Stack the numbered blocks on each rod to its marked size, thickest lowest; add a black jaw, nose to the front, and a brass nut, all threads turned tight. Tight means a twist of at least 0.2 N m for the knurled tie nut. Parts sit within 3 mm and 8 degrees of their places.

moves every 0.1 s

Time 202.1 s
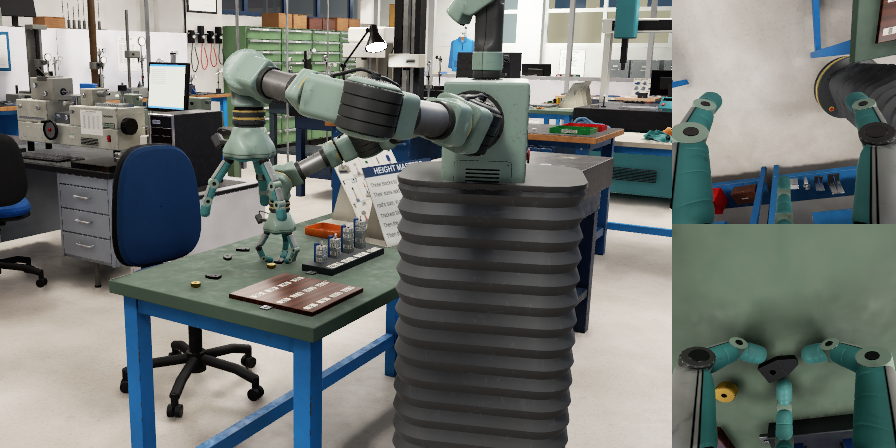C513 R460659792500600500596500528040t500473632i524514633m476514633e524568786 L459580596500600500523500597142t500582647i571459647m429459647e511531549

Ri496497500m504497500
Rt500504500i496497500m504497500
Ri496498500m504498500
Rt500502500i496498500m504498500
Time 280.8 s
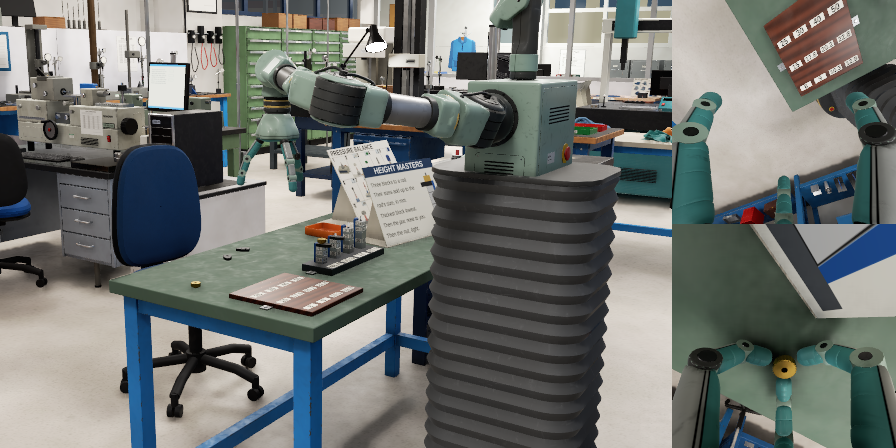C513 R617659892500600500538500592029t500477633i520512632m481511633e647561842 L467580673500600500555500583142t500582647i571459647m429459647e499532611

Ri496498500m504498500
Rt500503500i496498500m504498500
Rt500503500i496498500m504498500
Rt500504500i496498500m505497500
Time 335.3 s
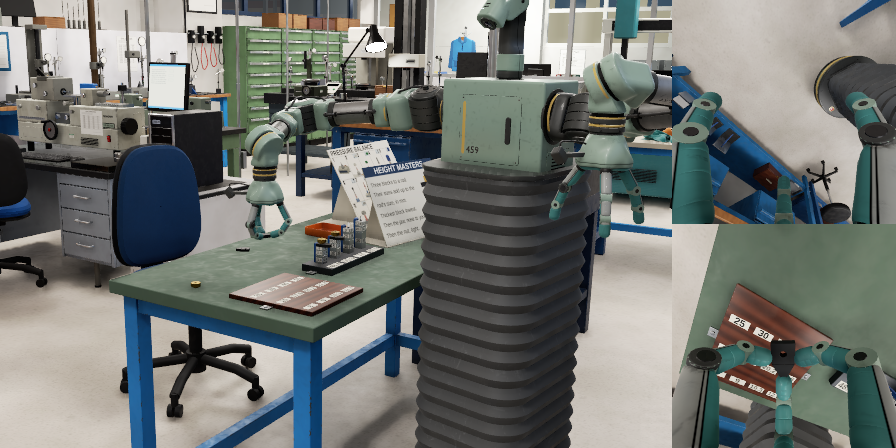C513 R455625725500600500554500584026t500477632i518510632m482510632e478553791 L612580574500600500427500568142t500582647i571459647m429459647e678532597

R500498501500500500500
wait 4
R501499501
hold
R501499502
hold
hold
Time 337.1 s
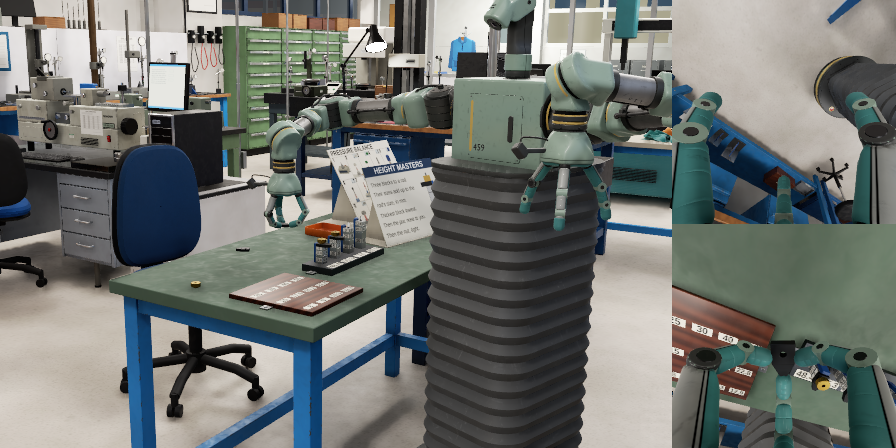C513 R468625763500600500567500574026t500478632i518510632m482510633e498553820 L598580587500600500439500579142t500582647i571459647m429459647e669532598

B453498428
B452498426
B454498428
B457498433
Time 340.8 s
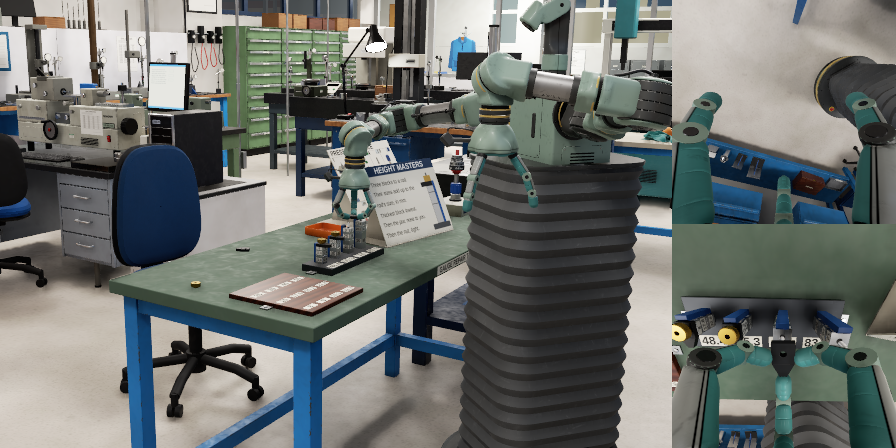C513 R514629798500600500588500547026t500478632i518510632m482510632e550561859 L575580622500600500470500595142t500582647i571459647m429459647e643532608

R501504501
hold
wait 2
R500500500
R500502500501500501500
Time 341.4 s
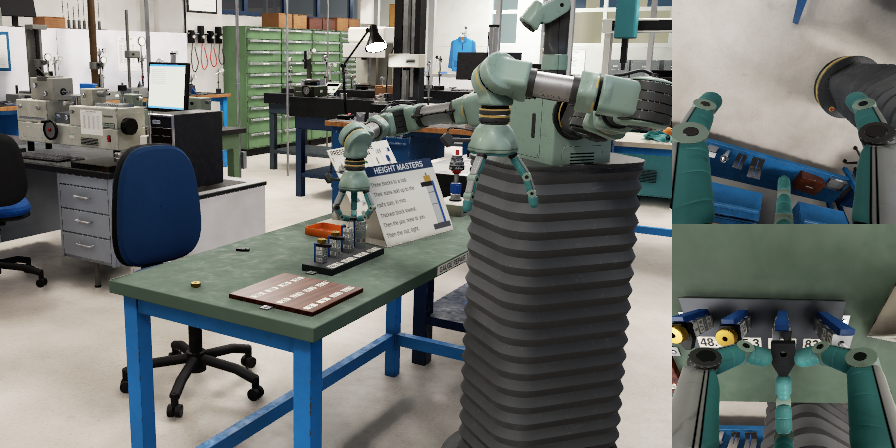C513 R514629798499600500588500547026t500478632i518510632m482510632e550562859 L575580622500600500470500595142t500582647i571459647m429459647e643532608

R500503499
R500503499502501501500
R500503499
R500504500
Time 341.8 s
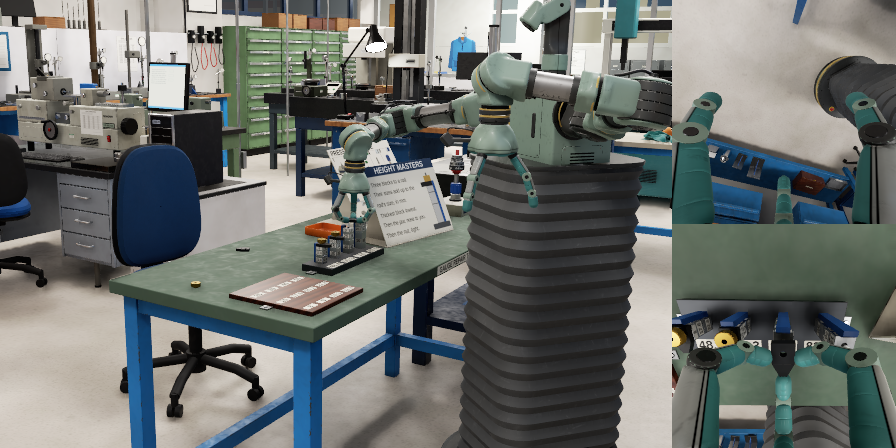C513 R513631798499600502589500546026t500478632i518510632m482510632e549562858 L575580622500600500470500596142t500582647i571459647m429459647e643532608

R501505500
R501505501
hold
R501501501
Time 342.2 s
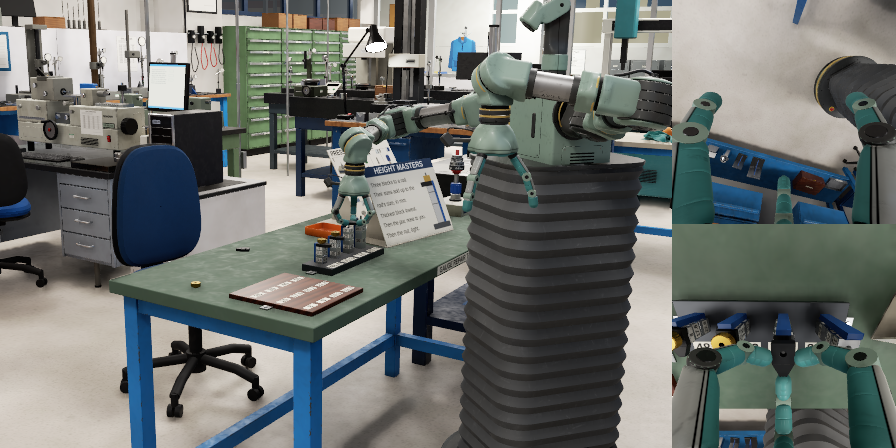C513 R513633798499600502589500546026t500478632i518510632m482510632e549563857 L575580622500600500470500596142t500582647i571459647m429459647e643532608

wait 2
R501499500
hold
R501500500
R501503501
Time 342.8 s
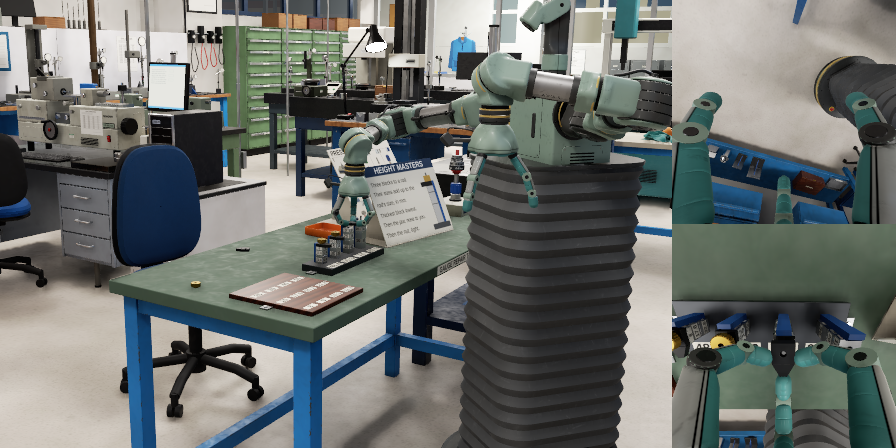C513 R513633798499600502589500546026t500478632i518510632m482510632e549563857 L575580622500600500470500595142t500582647i571459647m429459647e643532608

R501505501
R501507501
R501506501t500502499i498498498m501500500
Rt500501500i499500500m501500500
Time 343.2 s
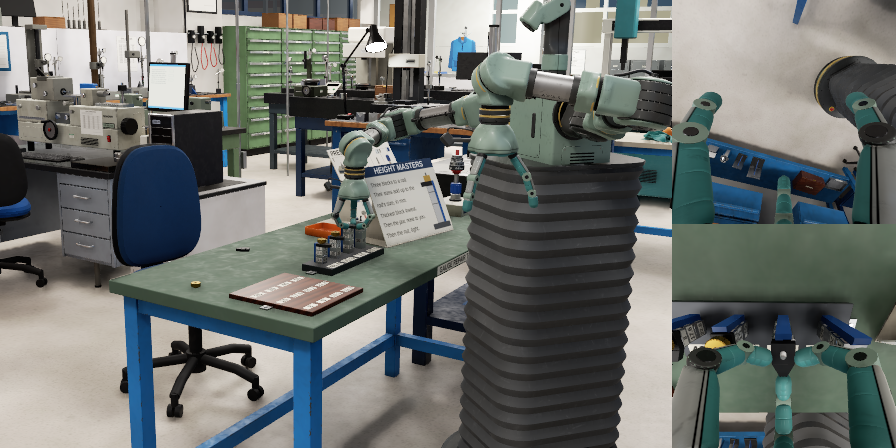C513 R513636798499600502589500546026t500478632i518510632m482510632e549565857 L575580622500600500470500595142t500582647i571459647m429459647e643532608

Rt500498500i501501500m499501500
Rt500497500i503501500m497501500
R501499500t500495500i504502500m496502500
Rt500494500i507504500m493504500
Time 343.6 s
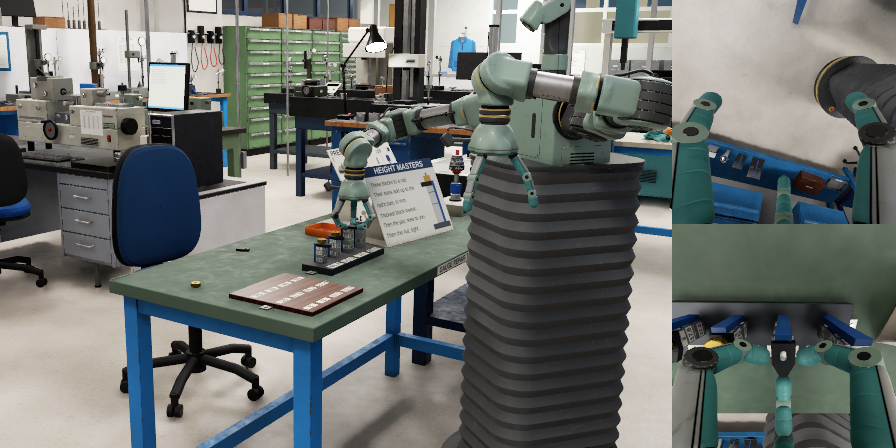C513 R513636798499600502589500546032t500475633i520511633m480511632e549565857 L575580622500600500470500595142t500582647i571459647m429459647e643532608

hold
hold
hold
hold
R501495501
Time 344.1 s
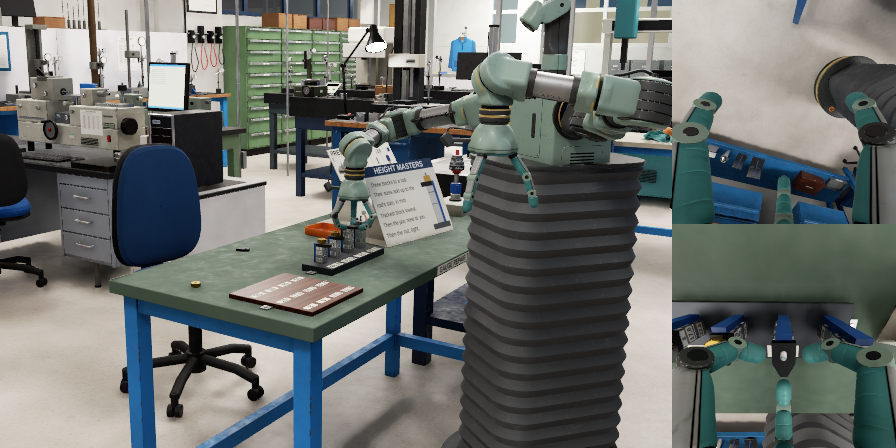C513 R513636798499600502589500546044t500470633i526515633m474514632e549565857 L575580622500600500470500595142t500582647i571459647m429459647e643532608

R501487501499499500500
R501478501
R501471501498500499500
R501470501
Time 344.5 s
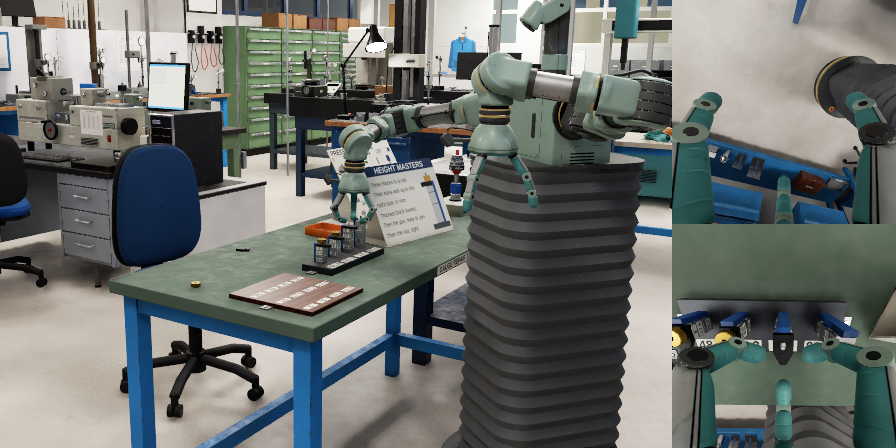C513 R513629798499600501589501546044t500470633i526515633m474514632e549562858 L575580622500600500470500596142t500582647i571459647m429459647e643532608

R500473500
R501481500
R501488500
hold
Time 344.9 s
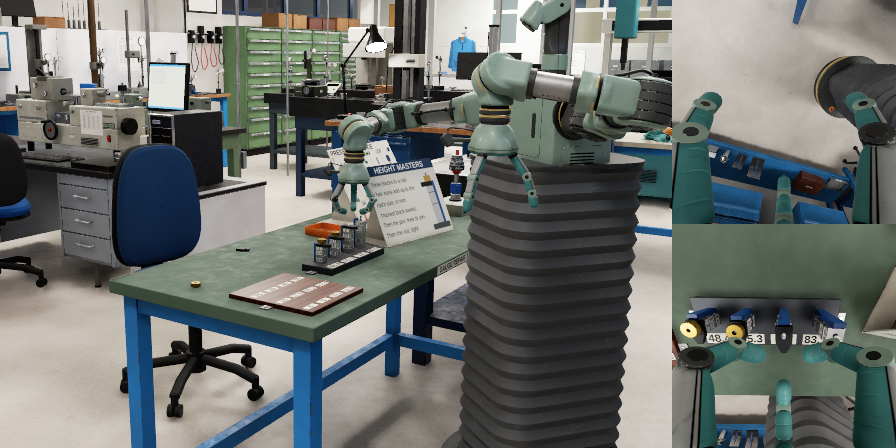C513 R513624798499600500589500546044t500470633i526515633m474514632e549559859 L575580621500600500470500595142t500582647i571459647m429459647e643532608

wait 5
R500499501
hold
hold
R501499501
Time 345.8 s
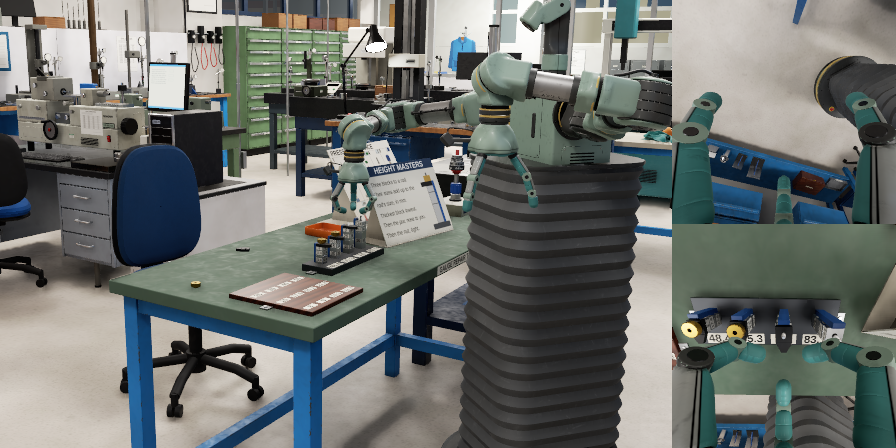C513 R513623798500600500589500546044t500470633i526515633m474514632e549559859 L575580622500600500470500595142t500582647i571459647m429459647e643532608

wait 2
B501500503
B505498513
B511497528
B517495543
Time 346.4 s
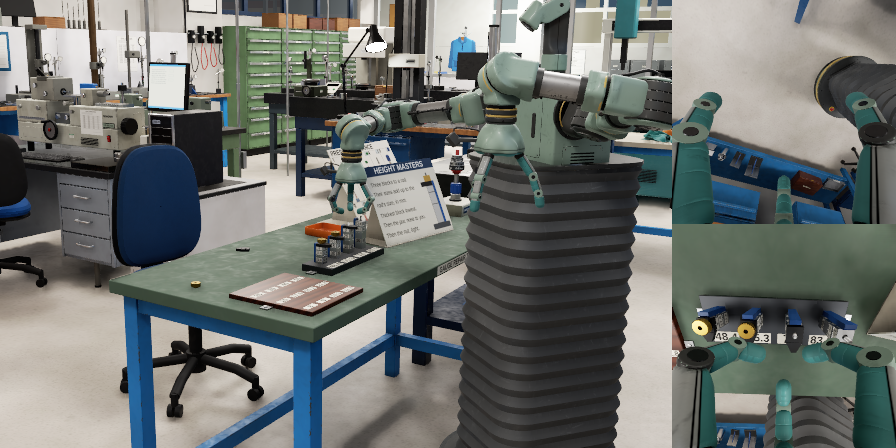C513 R511623795499600500588501548044t500470633i526515633m474514632e543559855 L577580620500600500468500595142t500582647i571459647m429459647e647532608

B522494555
B526494564
B529493570
B530493573
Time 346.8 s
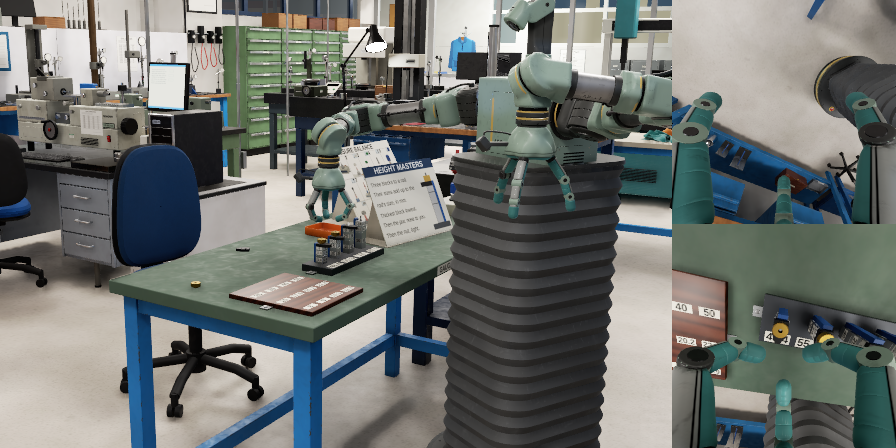C513 R493624766500600500576500565044t500470633i526515633m474514632e515559833 L592580608500600500450500587142t500582647i571459647m429459647e662532610

B529493573
B527494570
B524494563
B521495552
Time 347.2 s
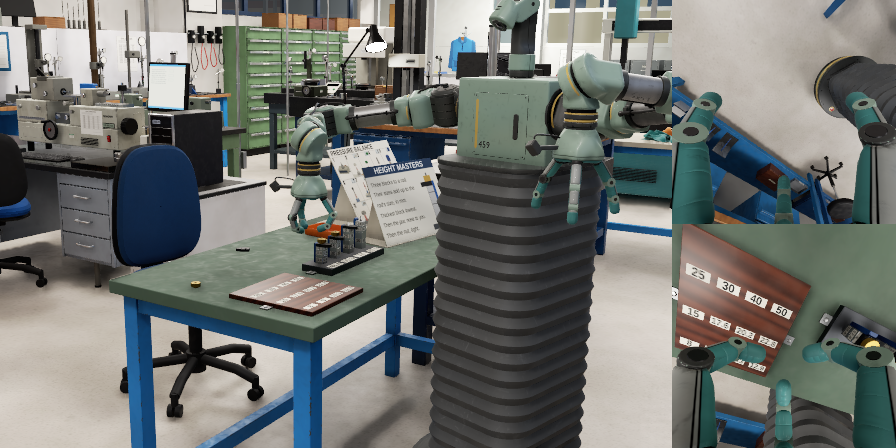C513 R482624733500600500561500579044t500470633i526515633m474514632e489559804 L611580599500600500433500574142t500582647i571459647m429459647e680532615

B516496539
B510497525
B504498511
hold
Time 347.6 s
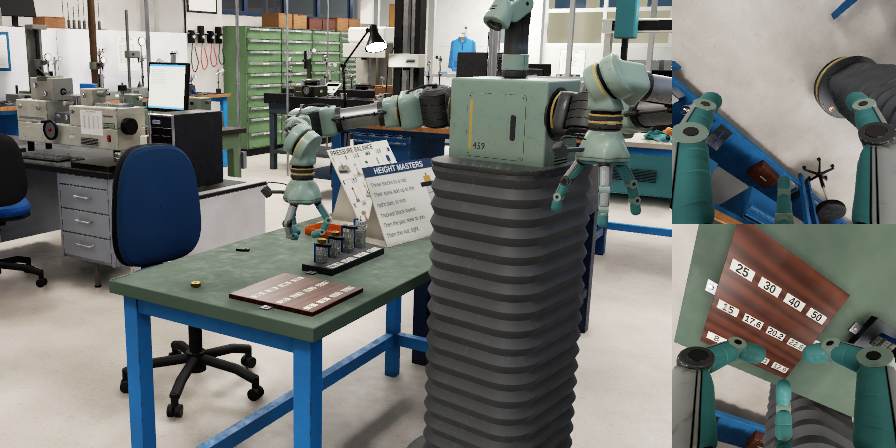C513 R479624719500600500555500584044t500470633i526515633m474514632e480559791 L619580596500600500427500569142t500582647i571459647m429459647e686532619

hold
hold
hold
hold
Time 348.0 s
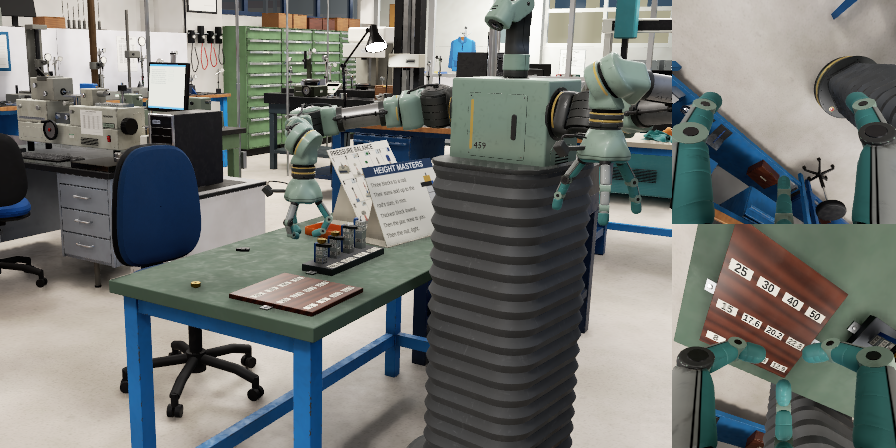C513 R479623720499600500555500584044t500470633i526515633m474514632e480559791 L620580597500600500427500569142t500582647i571459647m429459647e686532618

R497501507500498500500
R494502516500496500500
R489504528500493500500
R484506537500490500500
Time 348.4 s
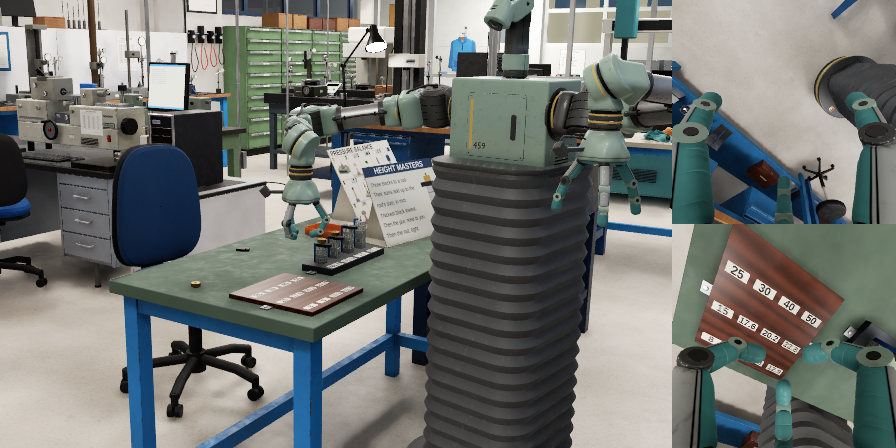C513 R477624724500600500552500586044t500470633i526515633m474514632e481559794 L619580596500600500427500569142t500582647i571459647m429459647e686532618

R479509547500486500500 L501498502
R475511555500484500500
R472512560500482500500
R471512563500482500500
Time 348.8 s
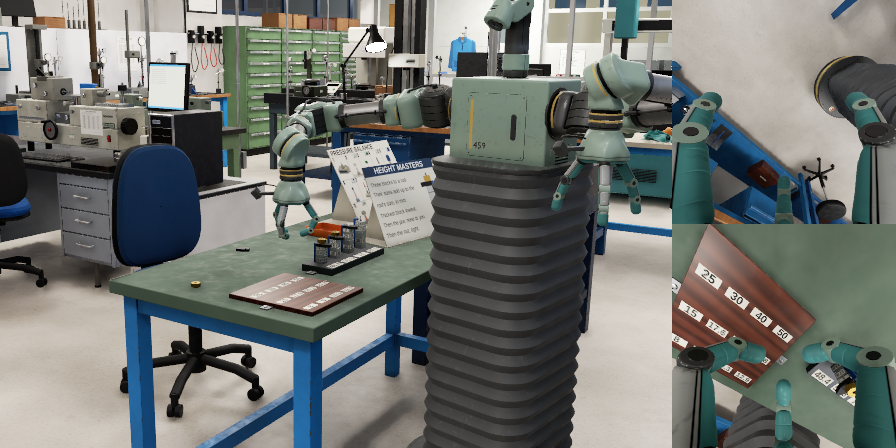C513 R470628739500600500537500593044t500470633i526515633m474514632e485556808 L619580597500600500427500569142t500582647i571459647m429459647e686532618

R471512563500482500500
R471512564500482500500
R471512563500481500500
R471513564500481500500
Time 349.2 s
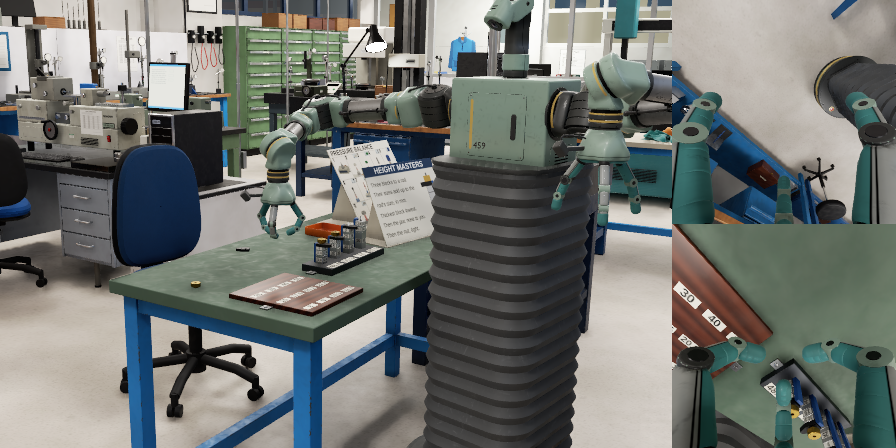C513 R460632760500600500517500598044t500470633i526515633m474514632e490553821 L619580597500600500427500569142t500582647i571459647m429459647e686532618

R471513563500481500500
R471512563500481501500
R471512563500481501500
R471512564500481501500
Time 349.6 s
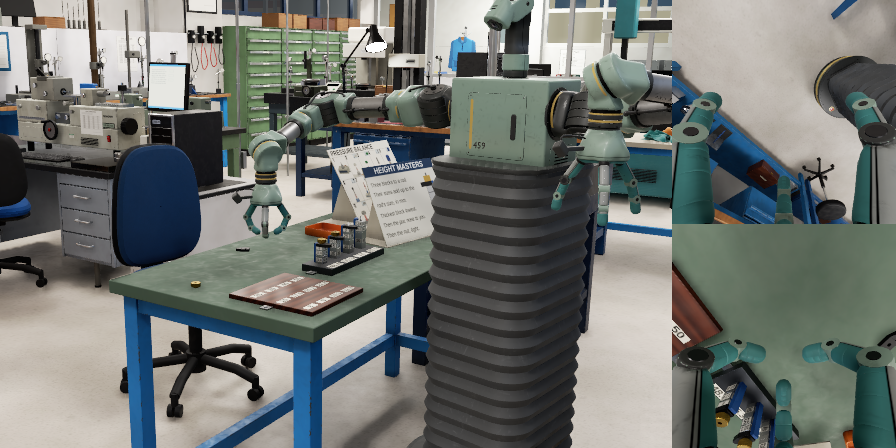C513 R451637779500600500496500600044t500470633i526515633m474514632e495551828 L619580597500600500427500569142t500582647i571459647m429459647e686532618

R472512564500481500500
R471512563500481500500
R472512563500482500500
R472512561500482501500
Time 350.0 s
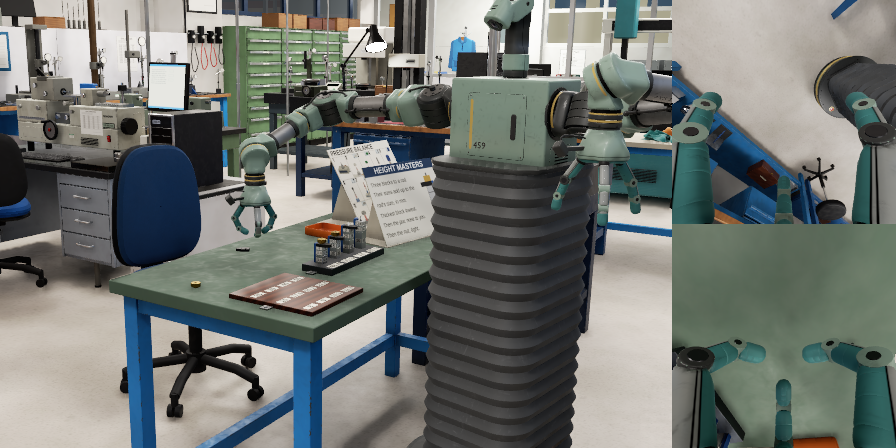C513 R441641800501600500476501597044t500470633i526515633m474514632e497551830 L619580597500600500427500569142t500582647i571459647m429459647e686532618

R474511557500483501500
R477510552501484501500
R481509544501487501500
R485510535501489501500
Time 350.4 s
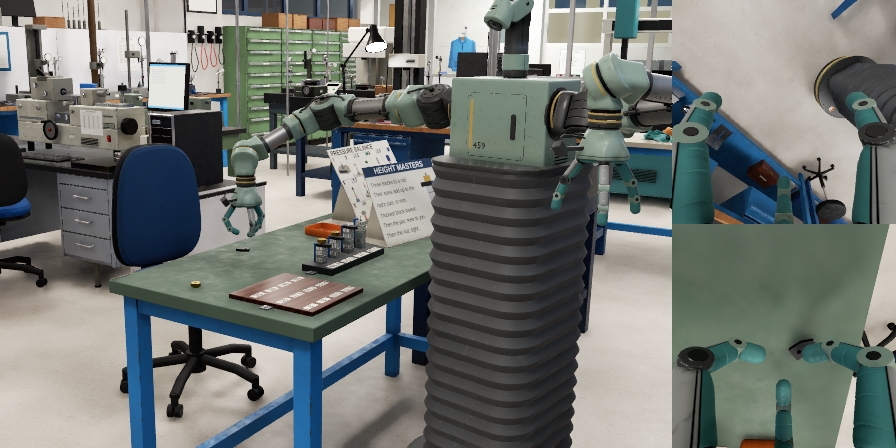C513 R433645817501600500459500591044t500470633i526515633m474514632e495554828 L619580597500600500427500569142t500582647i571459647m429459647e686532618

R490510524
R494511515500495500500
hold
R500504503
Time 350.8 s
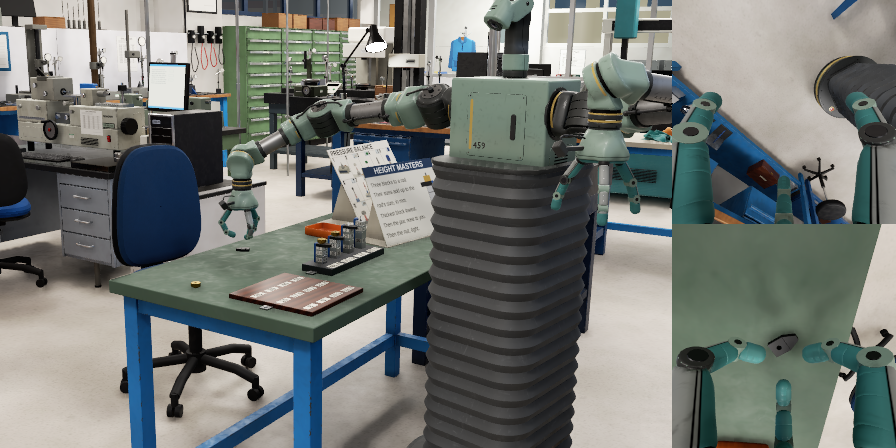C513 R430649823501600500453500588044t500470633i526515633m474514632e493558824 L619580597500600500427500569142t500582647i571459647m429459647e686532618

hold
hold
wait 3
R501498499
R502498499
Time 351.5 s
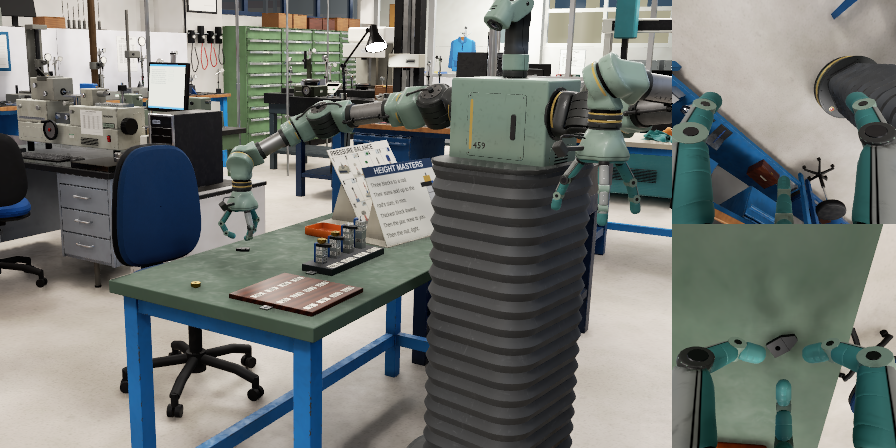C513 R430649823500600500453500588044t500470633i526515633m474514632e493559824 L619580597500600500427500569142t500582647i571459647m429459647e686532618

hold
hold
hold
R501498499500505500500
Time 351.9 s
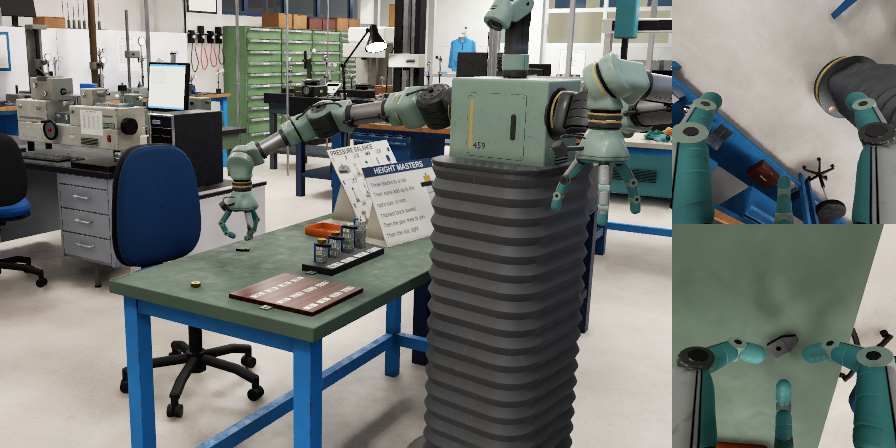C513 R430649823500600500453500588044t500470633i526515633m474514632e493558824 L619580597500600500427500569142t500582647i571459647m429459647e686532618

R501498499500511500500
R501499499500519501500
R500499500500524501500
R501499500500527500500
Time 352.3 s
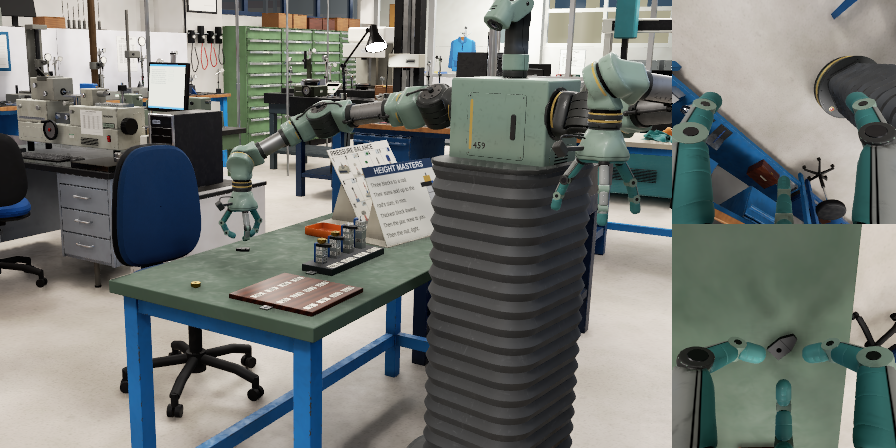C513 R430649823500600500472500596044t500470633i526515633m474514632e493558824 L619580597500600500427500569142t500582647i571459647m429459647e686532618

R500499500500528500500
R501499500500529500500
R500499500500529500500
R500499500500529500500
